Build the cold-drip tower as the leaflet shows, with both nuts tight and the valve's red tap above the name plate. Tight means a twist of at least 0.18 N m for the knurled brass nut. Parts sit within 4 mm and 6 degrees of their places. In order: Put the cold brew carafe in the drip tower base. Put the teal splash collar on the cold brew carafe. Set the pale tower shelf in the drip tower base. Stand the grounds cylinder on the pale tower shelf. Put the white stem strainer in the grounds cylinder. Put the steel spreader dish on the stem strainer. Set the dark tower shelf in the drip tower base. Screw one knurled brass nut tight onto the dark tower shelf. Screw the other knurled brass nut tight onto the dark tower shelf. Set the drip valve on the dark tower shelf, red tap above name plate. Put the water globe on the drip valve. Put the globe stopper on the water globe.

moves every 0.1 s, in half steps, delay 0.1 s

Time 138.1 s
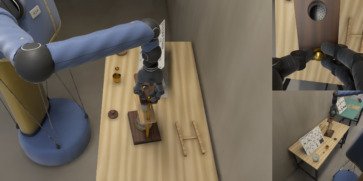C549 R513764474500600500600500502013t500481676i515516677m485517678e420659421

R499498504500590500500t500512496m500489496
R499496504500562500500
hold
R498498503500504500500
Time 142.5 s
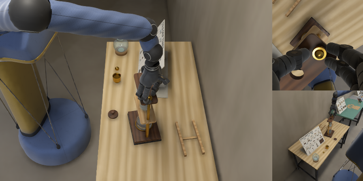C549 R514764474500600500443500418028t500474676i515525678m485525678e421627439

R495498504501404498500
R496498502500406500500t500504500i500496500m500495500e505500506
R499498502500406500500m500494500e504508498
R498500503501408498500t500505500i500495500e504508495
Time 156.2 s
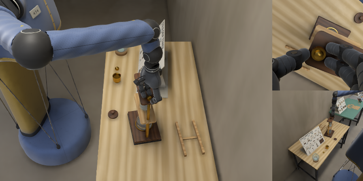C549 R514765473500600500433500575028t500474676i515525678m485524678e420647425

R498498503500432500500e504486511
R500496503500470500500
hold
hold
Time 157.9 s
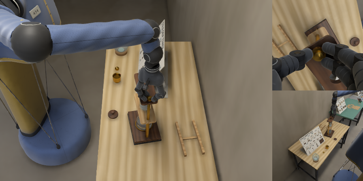C549 R514765473499600500409499542014t500480676i515517678m485517678e421645427

Rm500490497
Rt500512495i500491496m500489496
R499496502498526499500t500514495i500490496m500488496
R499496502498566499500i500489496
R497496500500590500500
R496496502500596500500t500512496i500492497e501524488
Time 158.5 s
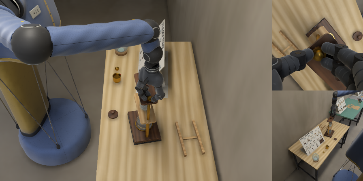C549 R514765473500600500422500563013t500481676i515516677m485517678e420647426

R498498503500586500500t500513494m500485494
R501498506500550500500t500513495i500496498m500482493
Rt500513494i500498499m500480492
Rt500513495i500499500m500479492
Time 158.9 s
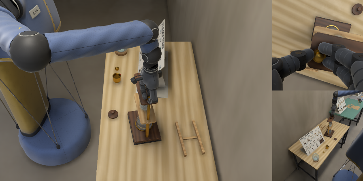C549 R513765473500600500469500595011t500482676i515510675m485521679e420651423

hold
Rt500509497m500486495
Rt500502499i500500499m500497499
Rt500499500i500501500m500501500
Rt500498500i500503500m500502500
Rt500497500i500504501m500503500
Rt500495500i500509501m500505500
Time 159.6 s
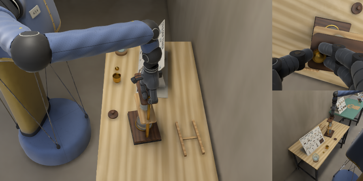C549 R513765473500600500469500595015t500479676i515511675m485523679e420651423

Rt500492500i500515502m500506499
Rt500494501i500519503
Ri500517503m500502499
Ri500506502m500499500
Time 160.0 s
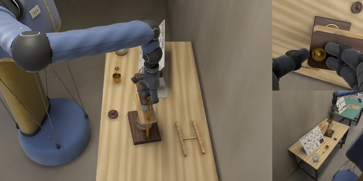C549 R514765473500600500469500595032t500473676i515526677m485528678e420651424

Ri500499500
Ri500496500
hold
Ri500498500
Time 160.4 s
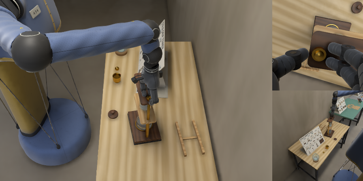C549 R514765473500600500469500595033t500472677i515527678m485527678e420651423

hold
R496490505
R492470511498496499500
R483454522496490495500
R470458540496480489500e475474496
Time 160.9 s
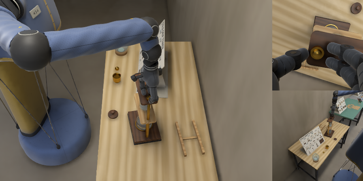C549 R513761474501600500467501594032t500472677i515527678m485527678e419650423

R461470558494472485500
R463484575492468484500
R471494586492468484500
R479500594494468485500e515490516
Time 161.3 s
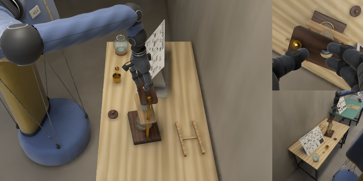C549 R506756488513599495448511585032t500472677i515527678m485527678e415644423

R483500600494468485500e523488522
R483502605495468484500e531492528
R483506605495468484500e534496528
R483512605496466485500e537500530
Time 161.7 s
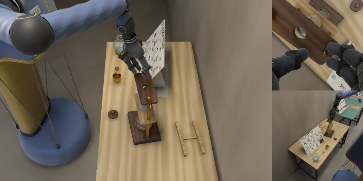C549 R503757510526596495431523569032t500472677i515527678m485527678e420640429

R483518602497464488500e540506530
R479530597497464490500e544514531
R475540594499466492500e547522531
R472548587499466494500
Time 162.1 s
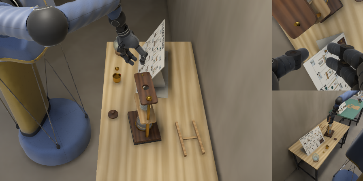C549 R499763532535594500418531548032t500472677i515527678m485527678e431640439

R470558580497466498500
R467566573494466501500
R467572568493466502500e556544539
R466576565494468505500e554546541
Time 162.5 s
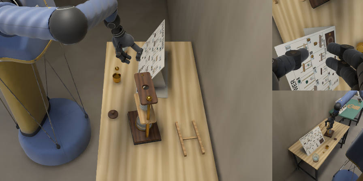C549 R492779551535593506408533521032t500472677i515527678m485527678e447648451

R465576564494468505500e555552544
R465574564494468505500e553556543
R465572564494468508500e551556549
R468570566493468510500e550554553
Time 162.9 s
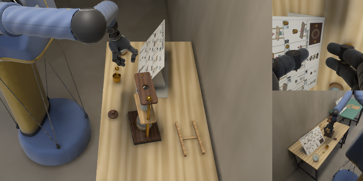C549 R486794563530595508405530499032t500472677i515527678m485527678e457656461

R469568567494468511500e547554558
R468566569494468511500e544552561
R470562570494468511500e542552567
R470560570493468512500e539548574
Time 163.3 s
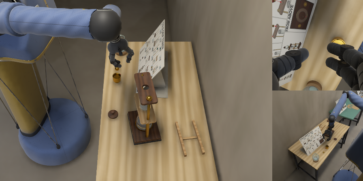C549 R478812579518598509407520471032t500472677i515527678m485527678e471670480

R471558571492468514500t500496500i500504500m500504500
R473558572490468513500
R474560571490468513500
R474562568492470511500
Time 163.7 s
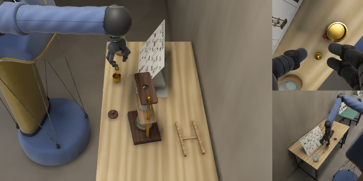C549 R472826595506600505415508447039t500468677i515530678m485530678e479680501

R476560562491474508500
R482550544492480507500e514538571
R490536527496488505500e508524543
R493516512e502516517
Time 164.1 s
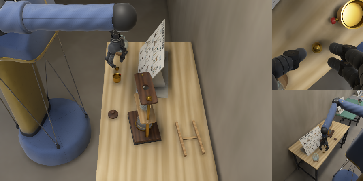C549 R468837605500600500424500435040t500468677i515530678m485531678e483688517

hold
R500498500
hold
hold
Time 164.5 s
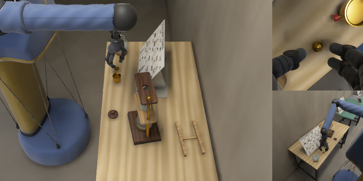C549 R468838605500600500424500435040t500468677i515530678m485531678e483689517

hold
R500500500
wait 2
R499522502
R499544504t500505500i500495500m500495500
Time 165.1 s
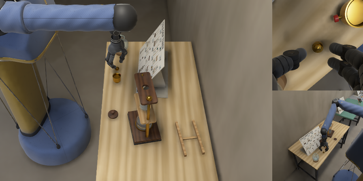C549 R468838605500600500424500435040t500468677i515530678m485531678e483689517

R501548506
R500540503t500506500i500495500m500495500
R499524502t500505500i500495500m500494500
Rt500505500i500495500m500495500
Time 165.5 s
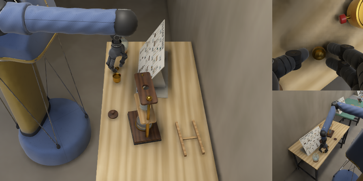C549 R469848605499600500424500435031t500473677i515526678m485526678e483697519

Rt500505500i500495500m500495500
Rt500505500i500495500m500494500
Rt500505500i500495500m500495500
Rt500501500i500495500m500494500
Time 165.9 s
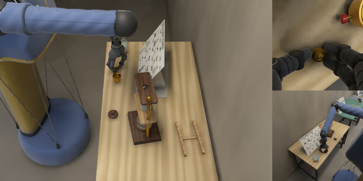C549 R468849605500600500424500435020t500478677i515521678m485521678e483698519

Ri500495500m500500499
Ri500495500
Ri500494500
Rt500504499i500498499m500495499
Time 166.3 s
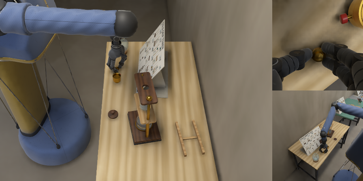C549 R468849605500600500424500435017t500479677i515516679m485520678e483698519

Rt500509497i500495498m500491498
Rt500513495i500493496m500489497
R499494502
R502472494498496499500t500510497m500492498
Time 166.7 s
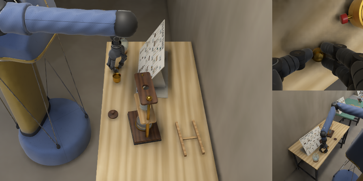C549 R468849605500600500424500435014t500480677i515514678m485518678e483698519

R506446485498492499500t500509497i500494498e496450485
R514428468500486500500e492432461
R519418452502478501500t500510496i500493498m500490497e486420439
R526416442502472501500t500512496i500492497m500489496
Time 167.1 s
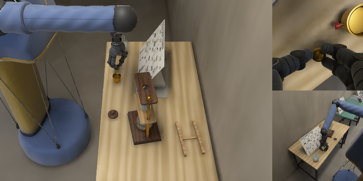C549 R470839601500600500429500430014t500480677i515515678m485519679e482688515

R528420436499470502500t500513495i500491497m500488496
R528424433499468502500
R528424433500468500500i500491496
R526424432500468500500e462424434
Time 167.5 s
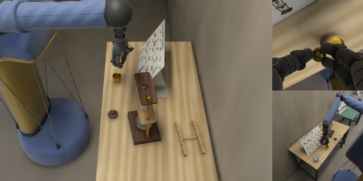C549 R476821587500600500446500416013t500481676i515514678m485518679e477670499

R526424432499466502500
R526424432499466502500
R526426432500468500500
R527426430500466500500
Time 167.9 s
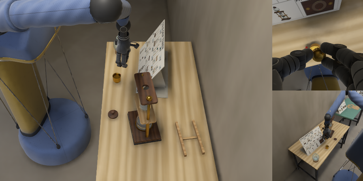C549 R482805571500600500470500405013t500481676i515514678m485518679e468653485

R525426431499466502500e447438445
R525426431497466500500e445438451
R525426431498466499500e443444449
R525426431500466500500e442448451
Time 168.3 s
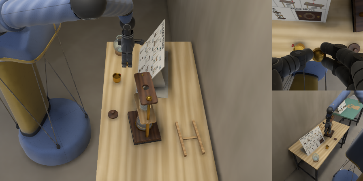C549 R488789555500600500496500400013t500481676i515514678m485518679e455639471

R524426428499466502500
R526426429499466502500e447476445
R525428431500466500500e450494437
R525432426500468500500e450486447
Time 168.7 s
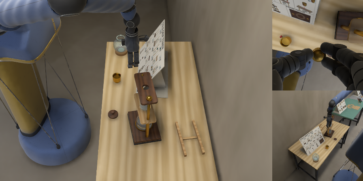C549 R494773539500600501522501402013t500481676i515514678m485518679e442629460

R525434424497470500500e451480458
R526444422497474500500e460508450
R526460422498480499500e466518449
R522486434498488499500
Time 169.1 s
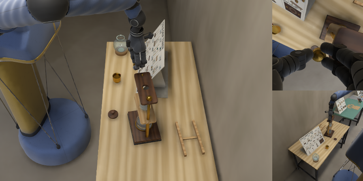C549 R500759521500600501544501410013t500481676i515514678m485518679e430628447

R514502458497494500500
R508506483
hold
hold
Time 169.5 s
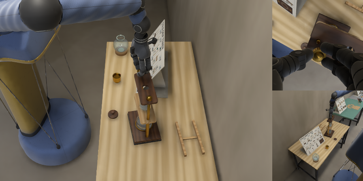C549 R503758510500600500550500413013t500481676i515514678m485518679e427629443

R496496502
hold
hold
R510502510
